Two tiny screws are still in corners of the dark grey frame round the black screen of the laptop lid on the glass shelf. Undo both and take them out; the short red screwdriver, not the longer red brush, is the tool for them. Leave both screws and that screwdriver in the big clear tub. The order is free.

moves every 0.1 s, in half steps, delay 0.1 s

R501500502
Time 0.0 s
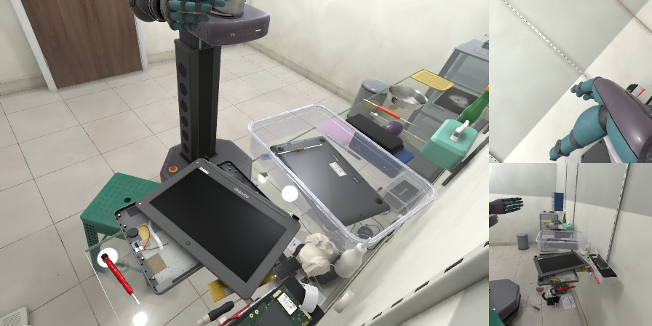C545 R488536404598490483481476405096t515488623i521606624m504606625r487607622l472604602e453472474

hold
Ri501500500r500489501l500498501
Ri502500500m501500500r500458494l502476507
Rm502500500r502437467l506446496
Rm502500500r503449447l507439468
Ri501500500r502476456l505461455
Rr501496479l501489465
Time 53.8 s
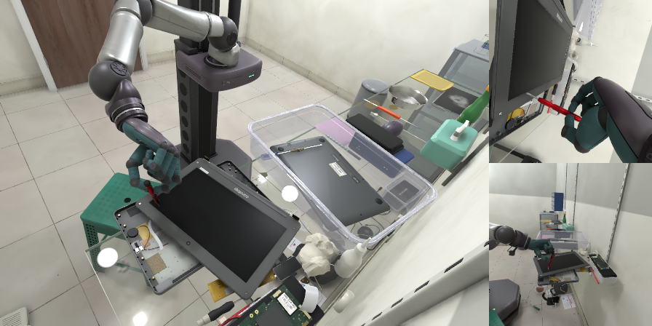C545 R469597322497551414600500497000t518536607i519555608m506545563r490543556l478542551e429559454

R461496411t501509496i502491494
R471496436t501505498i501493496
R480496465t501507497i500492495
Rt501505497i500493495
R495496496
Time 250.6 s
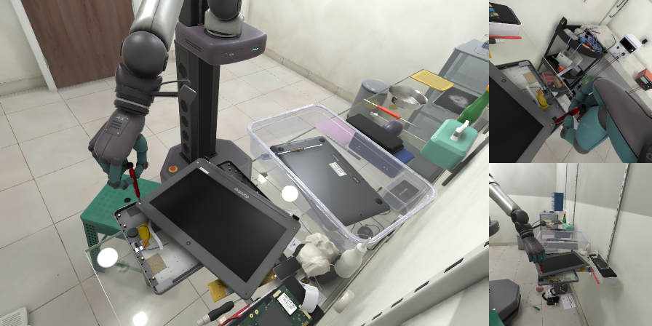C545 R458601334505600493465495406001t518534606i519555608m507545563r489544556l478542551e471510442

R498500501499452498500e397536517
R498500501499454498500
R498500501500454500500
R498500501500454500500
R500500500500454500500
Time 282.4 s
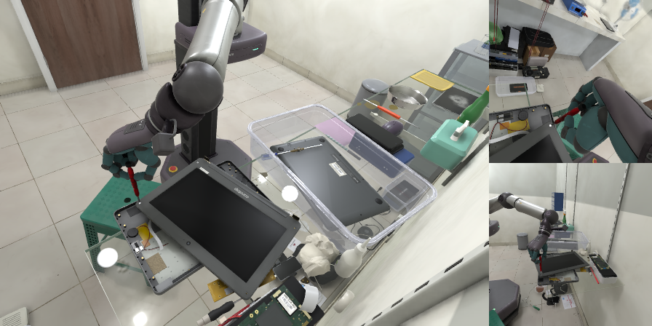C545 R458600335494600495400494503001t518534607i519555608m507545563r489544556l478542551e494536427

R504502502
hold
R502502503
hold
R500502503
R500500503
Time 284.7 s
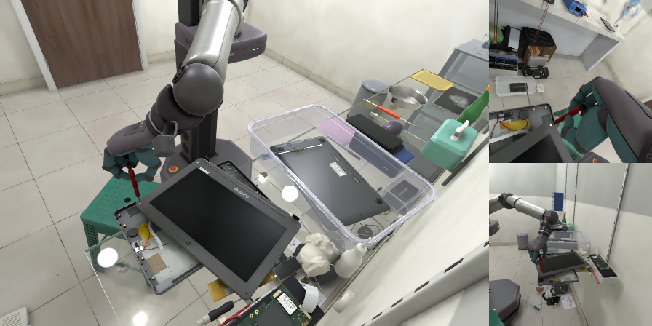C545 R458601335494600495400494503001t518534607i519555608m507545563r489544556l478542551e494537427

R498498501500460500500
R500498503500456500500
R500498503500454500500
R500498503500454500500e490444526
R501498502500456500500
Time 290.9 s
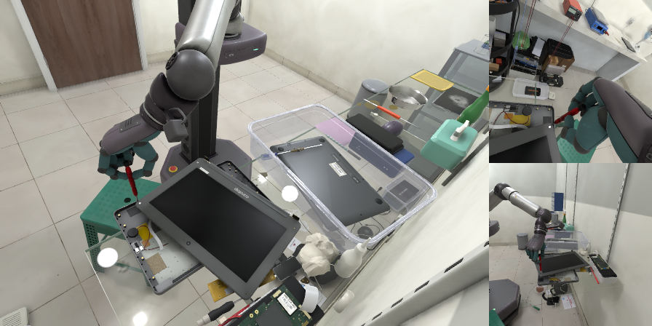C545 R457599334496600493401495484001t518534607i519555608m507545563r489544556l478542551e493526431

R505504506502518499500
hold
hold
hold
hold
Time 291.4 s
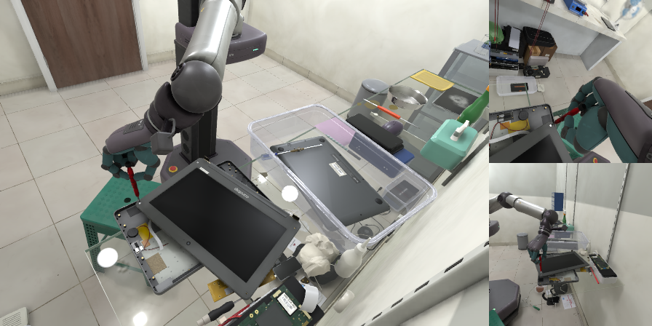C545 R458600335495600495400495503001t518534607i519555608m507545563r489544556l478542551e493536427

R502498503
R502500503
hold
R501502504
hold
R500500503
hold
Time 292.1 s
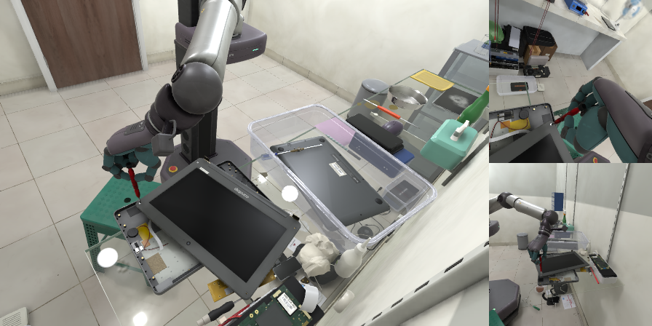C545 R458601335495600495400495503001t518534607i519555608m507545563r489544556l478542551e493536427

hold
hold
R501496504
R501494504
hold
hold
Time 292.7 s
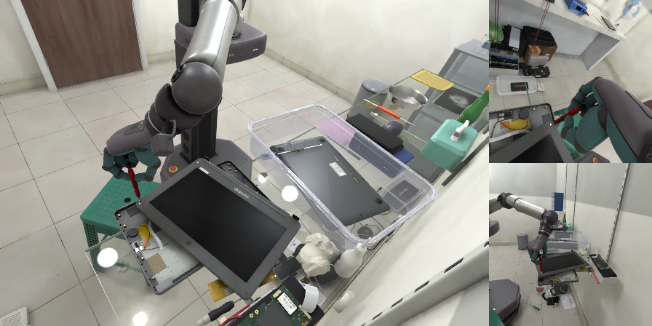C545 R458601335495600495400495503001t518534607i519555608m507545563r489544556l478542551e493536427

R498498504
hold
R498500504
R500500503
hold
R500502503
hold
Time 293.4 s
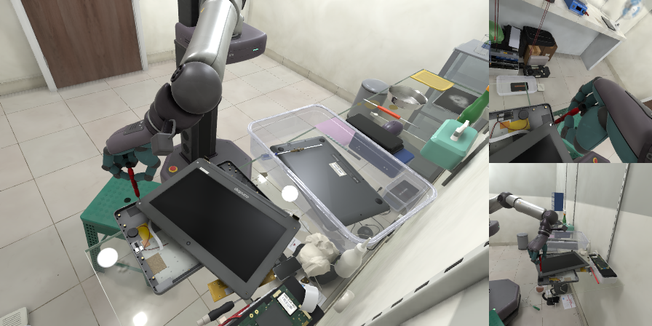C545 R458601335495600495400495502001t518534607i519555608m507545563r489544556l478542551e493536427

R501500504
hold
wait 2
R500496503
R500494503
hold
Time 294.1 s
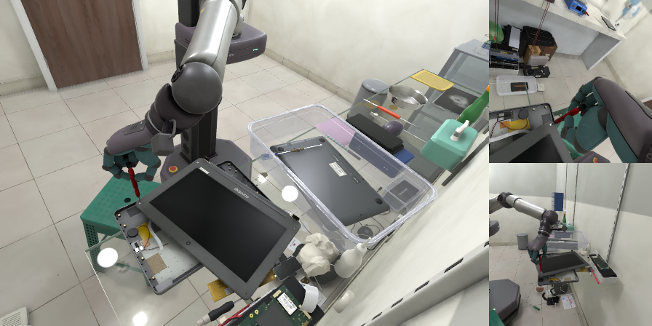C545 R458601335495600495400495502001t518534606i519555608m507545563r489544556l478542551e493536427

R500494500
hold
R500498503
R500500503
hold
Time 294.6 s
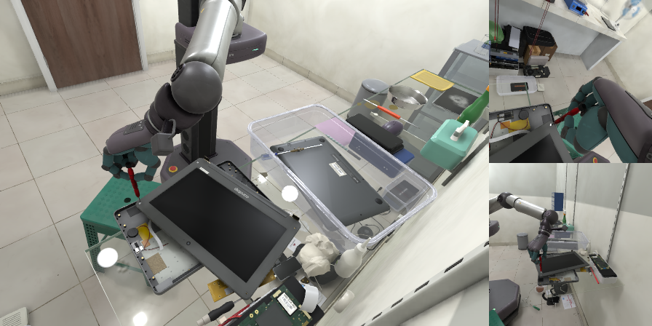C545 R458600335495600495400495503001t518534607i519555608m507545563r489544556l478542551e493536427

hold
R500500503
hold
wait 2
R500498503500486500500
R500498503500472500500
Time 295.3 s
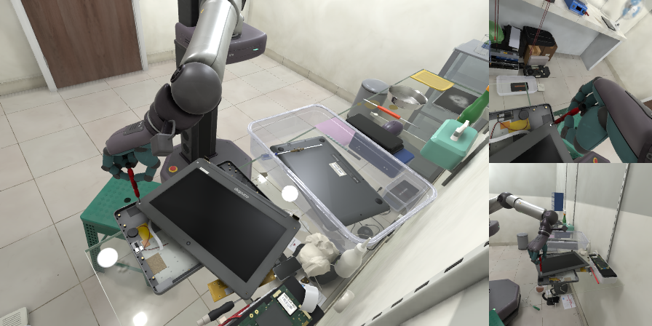C545 R458601335495600495400495502001t518534607i519555608m507545563r489544556l478542551e493536427

R500498503498460501500
R501498502498456501500
R501498502498454501500
R501500502500454500500
R501498502500454500500
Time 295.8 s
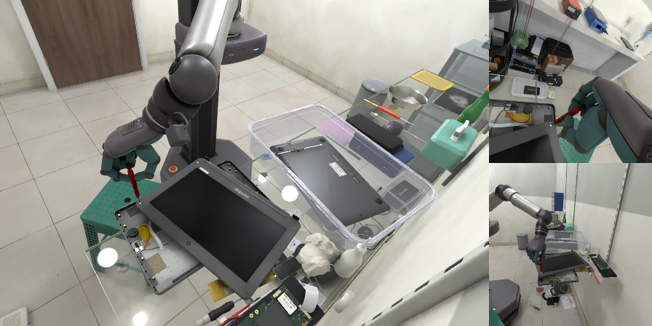C545 R458601334497600493403495475001t518534607i519555608m507545563r489544556l478542551e494525431

R498498501500456500500e479456522
R498498501500456500500
R498498501500456500500
R500498500500454500500
R500498500498454501500
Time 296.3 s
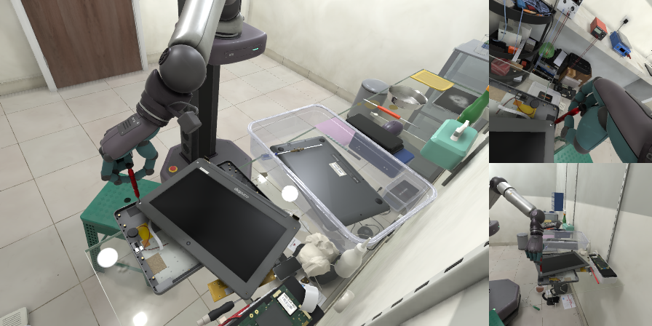C545 R458601334499600493416495447001t518534607i519555608m507545563r489544556l478542551e490516436

R500498500497454500500
R498498501497456500500
R500500500499456498500
R500500500500456500500
R500500500500456500500
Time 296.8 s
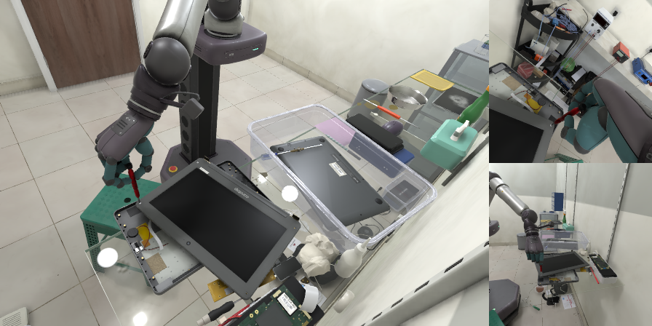C545 R458601333501600492436495423001t518534606i519555608m507545563r489544556l478542551e483511439

R501500502500456500500
R501500502500456500500
R501500502500454500500
R500500500499454498500
R498500501499454498500
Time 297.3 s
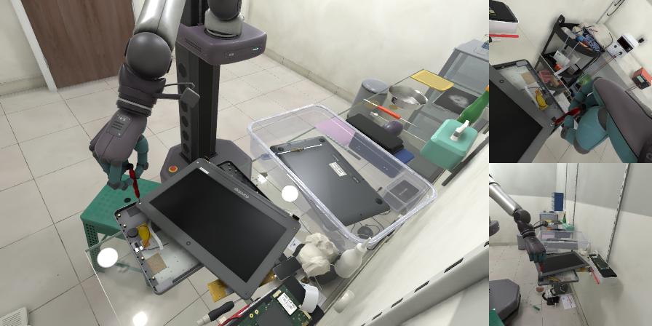C545 R458601333503600493463495407001t518534606i519555608m507545563r489544556l478542551e470510442

R498500501499456498500
R501500502500456500500
R501500502500456500500
R501500502500454500500
R500500500499454498500
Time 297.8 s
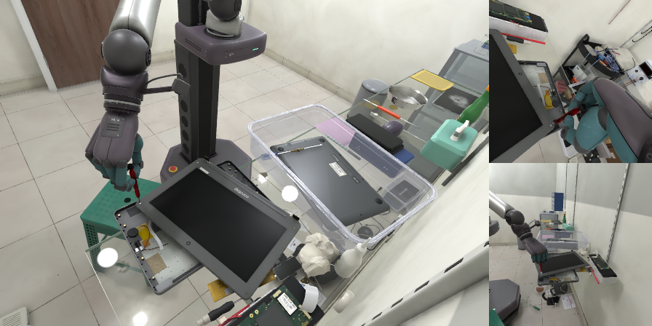C545 R458601333505600495494495400001t518534606i519555608m507545563r489544556l478542551e454515445

R498500501499456498500e431562508
R500498503499456498500
R500500503500456500500
R501500502500454500500
R501500502500454500500
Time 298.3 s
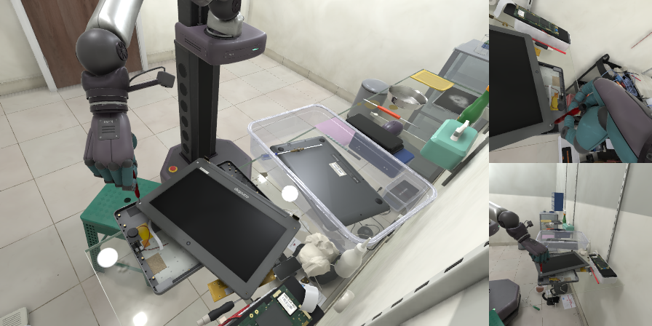C545 R459601333506600496525495403001t518534607i519555608m507545563r489544556l478542551e441527446

R501498502500454500500
R501498502500456500500
R501498502500456500500
R502498503500458500500
R502498503499468498500
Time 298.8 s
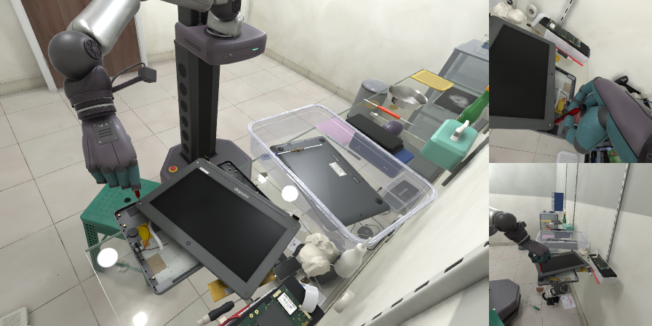C545 R459601332507600498554495416001t518534607i519555608m507545563r489544556l478542551e439538443

hold
hold
hold
hold
R500496503
R500494503
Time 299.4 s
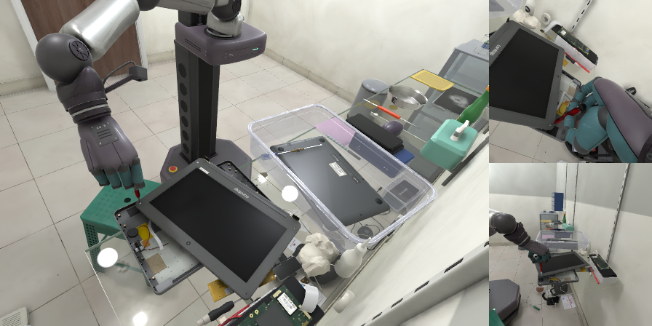C545 R459601332508600499562494422001t518534607i519555608m507545563r489544556l478542551e441543440

R500492503
R500490503500506500500
R499490506498532501500
R498494507496562501500
R497494510496586501500
R497498510497596500500e540376529
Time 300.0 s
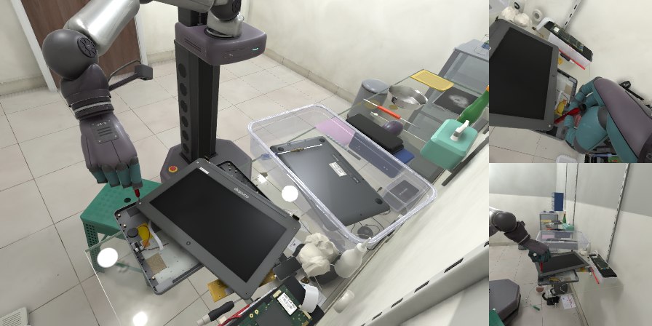C545 R459600332507600498551494414001t518534607i519555608m507545563r489544556l478542551e439537443

R499500508499600498500e591376506
R499500506499602498500
R498498504499602498500
R496492505498602501500
R495488504498602501500
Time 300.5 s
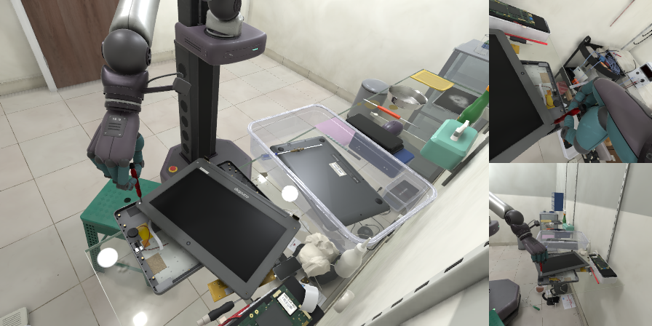C545 R459601333504600494486495401001t518534607i519555608m507545563r489544556l478542551e456514445

R497486502497604502500e664498464
R498488501497604502500
R501490502500604503500
R504494502500602503500
R507496502501602502500
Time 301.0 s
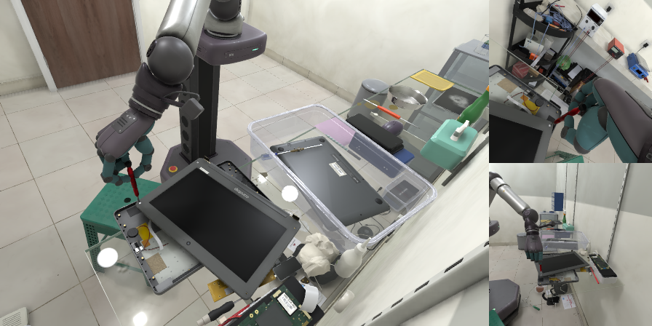C545 R457600334499600492425494434001t518534607i519555608m507545563r489544556l478542551e487512438

R508500504501596502500
R508500504501590502500
R508502507503572500500
R508504507502544499500
hold
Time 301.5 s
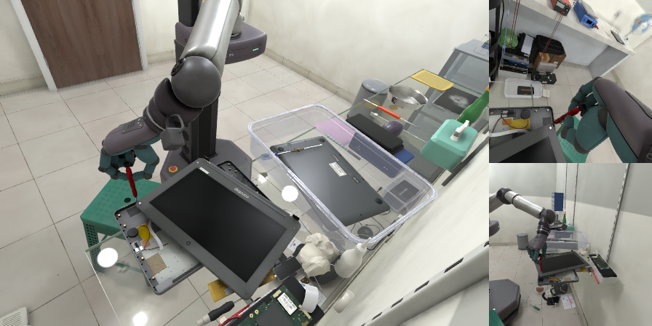C545 R458599334494600494400493493001t518534607i519555608m507545563r489544556l478542551e494532428

R502500506500506500500
hold
hold
hold
hold
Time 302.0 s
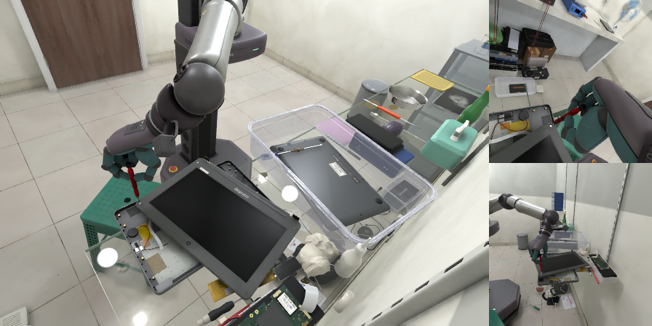C545 R458600334493600495400493502001t518534607i519555608m507545563r489544556l478542551e494538427

R501500504
hold
R499502506
hold
R501502504
hold
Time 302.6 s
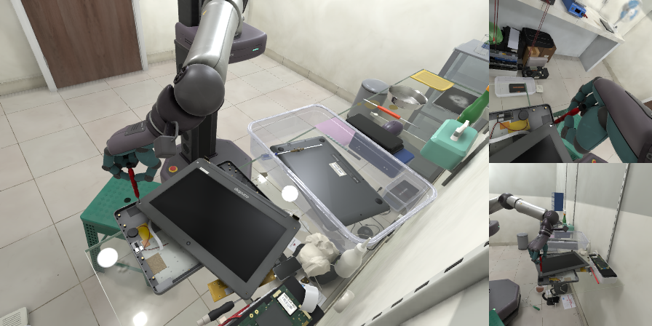C545 R458601334493600495400493502001t518534607i519555608m507545563r489544556l478542551e494537427

hold
R500500503
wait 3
R500496503
R500494503
hold
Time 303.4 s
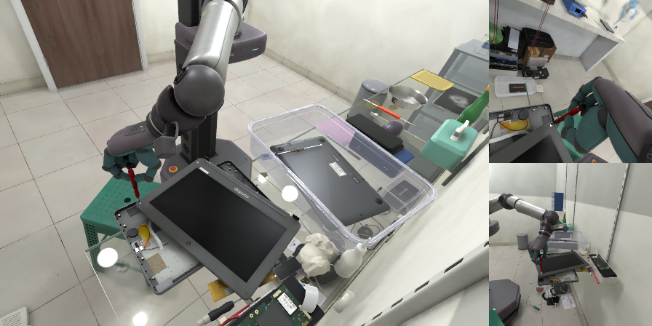C545 R458601334493600495400493502001t518534607i519555608m507545563r489544556l478542551e494537427

R501494504
hold
R501498504
hold
R500500503
hold
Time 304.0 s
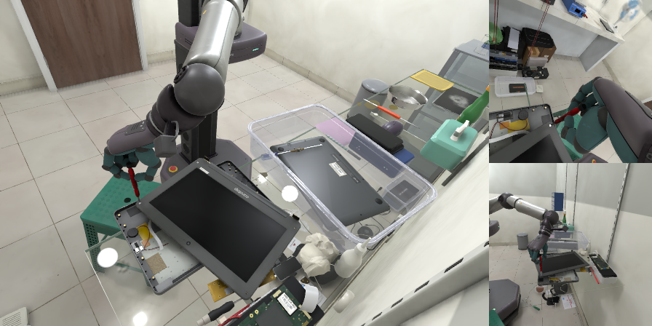C545 R458600335493600495400493502001t518534607i519555608m507545563r489544556l478542551e494537427

R500500503
hold
hold
hold
R502500503
hold
hold
R500500503
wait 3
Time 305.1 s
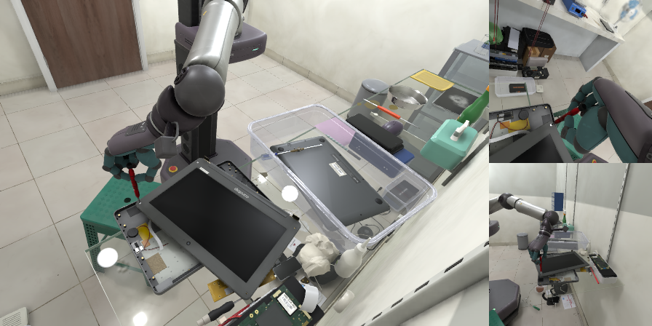C545 R458601334493600495400493502001t518534606i519555608m507545563r489544556l478542551e494537427

R500500503500486500500
R500500503500472500500
R500498503500460500500
R500498503500456500500
R500498503500456500500
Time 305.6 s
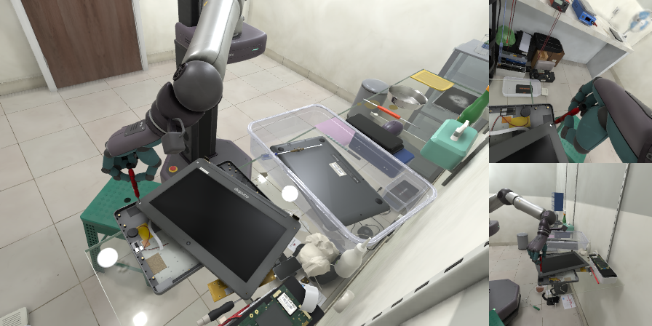C545 R458601334494600495401494488001t518534606i519555608m507545563r489544556l478542551e495531429

R500500503500456500500
R500500503500456500500
R498500501498454501500e480452523
R498498501498454501500
R500498500499454498500
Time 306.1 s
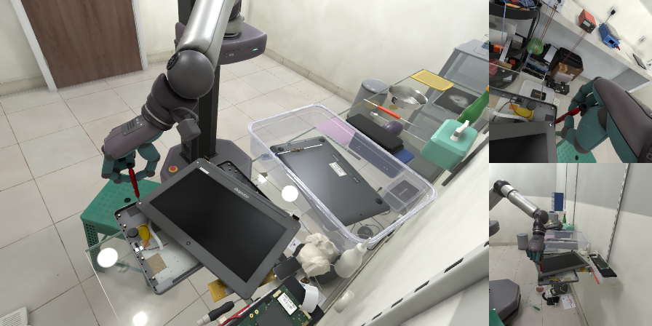C545 R458601334496600493410493458001t518534606i519555608m507545563r489544556l478542551e494520434

R501498502499456498500
R498500501500456500500
R500500503498456501500
R498500501498454501500
R500500500500454500500
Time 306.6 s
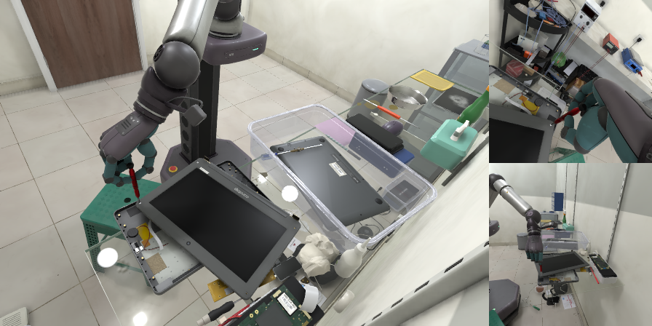C545 R458601334498600492427493432001t518534606i519555608m507545563r489544556l478542551e488513438

R500500500500454500500
R500500500500456500500
R498500501500456500500
R498500501499456498500
R498500501499456498500
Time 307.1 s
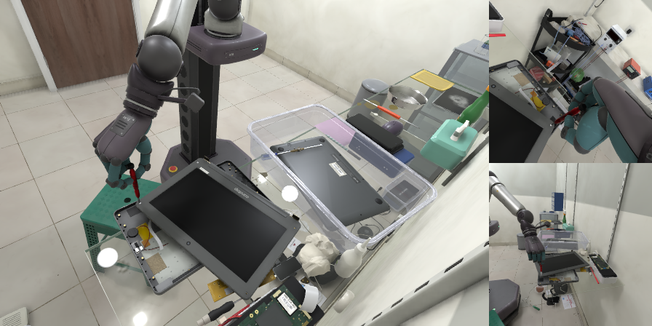C545 R458601333500600492452493413001t518534606i519555608m507545563r489544556l478542551e478510441

R498500501499456498500
R500500500500454500500
R500500500500454500500
R498500501500454500500
R498500501500456500500
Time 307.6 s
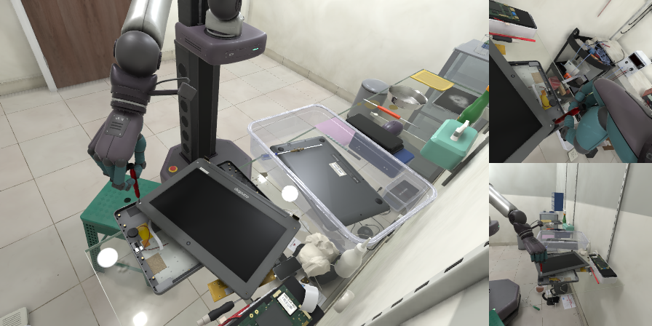C545 R458601333503600492482493402001t518534606i519555608m507545563r489544556l478542551e461512444

R500500503500456500500
R500500503499456498500
R500500503499456498500
R498500501499454498500
R498500501500454500500
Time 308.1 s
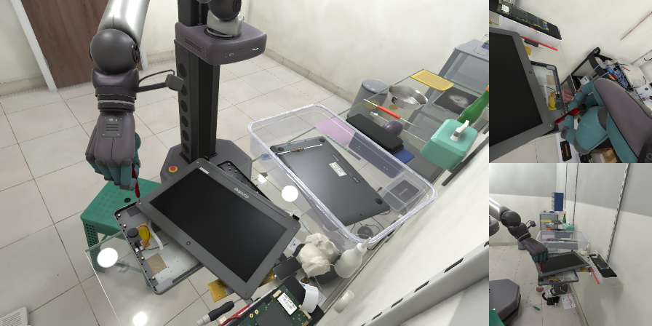C545 R459601333505600493512493401001t518534606i519555608m507545563r489544556l478542551e445521446

R498500501500454500500
R500500503502456499500
R500500503500456497500
R500500503499456498500
R501500502500454500500
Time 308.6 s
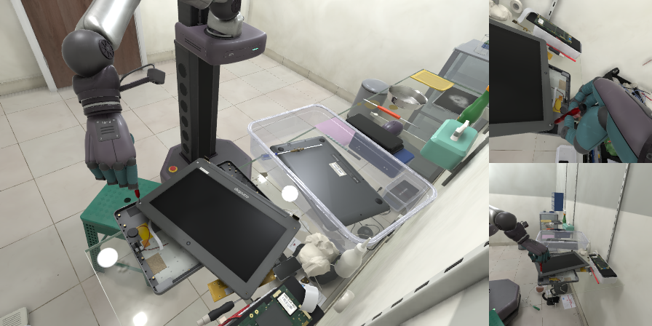C545 R459601333507600495543493410001t518534606i519555608m507545563r489544556l478542551e438533445

R501500502500456500500
R504500502500468500500
hold
hold
R500500503
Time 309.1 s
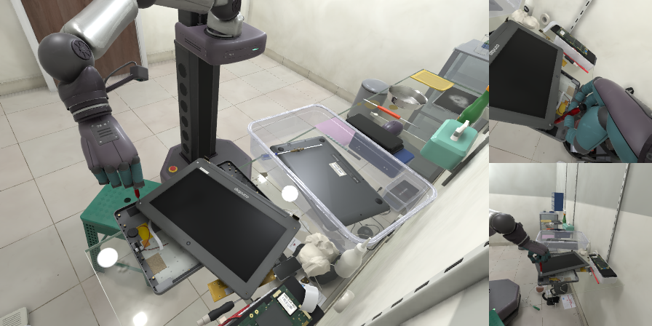C545 R459601333508600497562493422001t518534606i519555608m507545563r489544556l478542551e439542441

hold
hold
R501498502
R501496502
R502492503
R501490504500506500500e492498506
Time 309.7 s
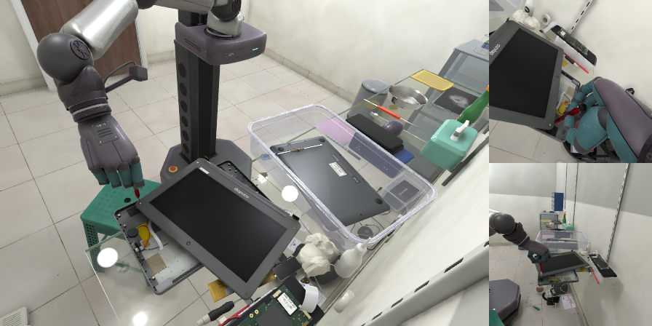C545 R459601333508600497562493422001t518534606i519555608m507545563r489544556l478542551e439542441

R499490506502532499500
R496492505502562499500
R498494507502586499500
R499496506500596500500
R501498507500600500500
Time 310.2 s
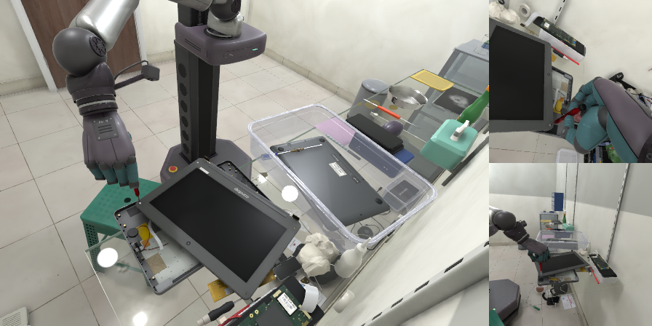C545 R459600333507600497540494409001t518534607i519555608m507545563r489544556l478542551e437534445

R499500506500602500500
R496498505499602498500
R495494504497602500500
R495490504497602500500
R497488502498604501500e661494463
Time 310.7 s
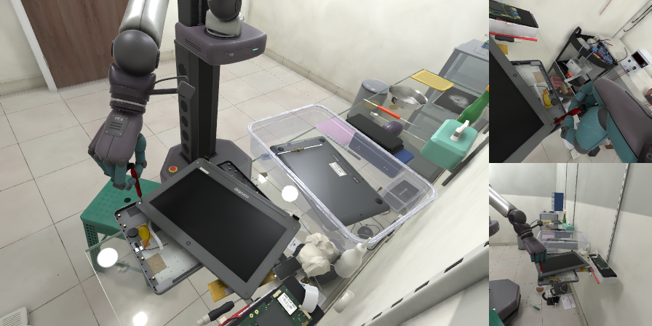C545 R458601334504600494472495404001t518534607i519555608m507545563r489544556l478542551e462511444

R500488503500604503500e635522462
R501490502500604503500
R504496502500604503500
R505496504500602503500
R506498505501598502500
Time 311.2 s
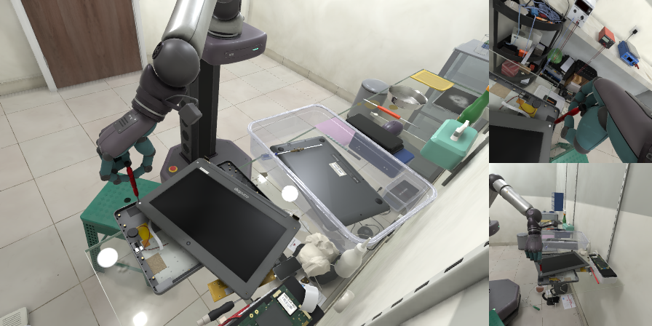C545 R457600334499600492416495446001t518534607i519555608m507545563r489544556l478542551e488515437

R506500505501592502500
R508502507502572499500
R508504507
R505502506
hold
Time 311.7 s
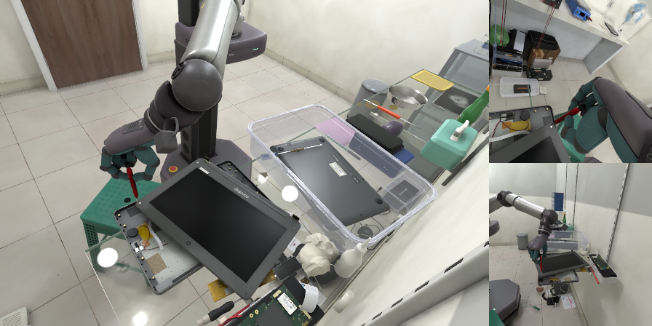C545 R458600334494600494400494500001t518534607i519555608m507545563r489544556l478542551e493535428

hold
hold
hold
R499500506
hold
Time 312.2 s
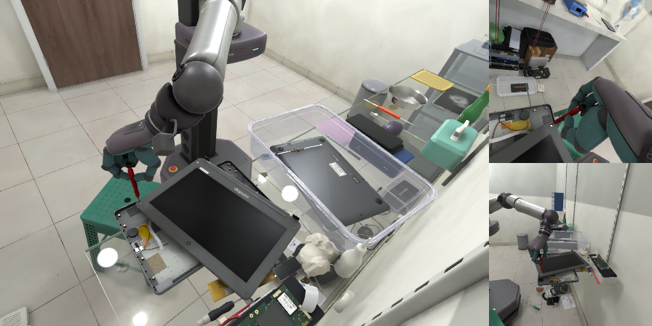C545 R458600334495600495400495502001t518534607i519555608m507545563r489544556l478542551e493536427

R499502506
hold
R500502503
hold
hold
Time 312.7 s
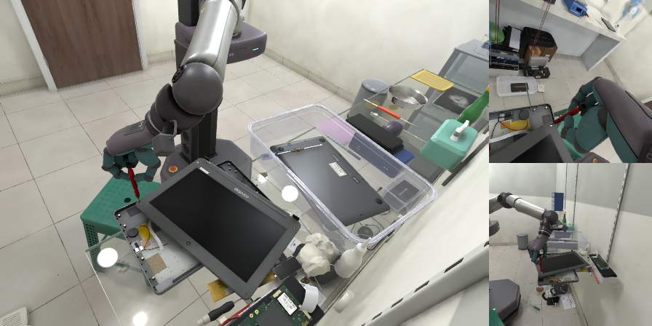C545 R458601334495600495400495502001t518534607i519555608m507545563r489544556l478542551e493536427

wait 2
R501496504
R501494504
R506494501
R508494497
R508498497
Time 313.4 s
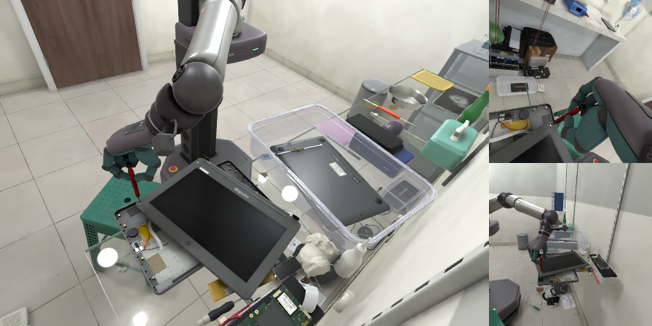C545 R458600334495600495400495502001t518534607i519555608m507545563r489544556l478542551e493536427

R504502499
R501504502
hold
hold
R500500503
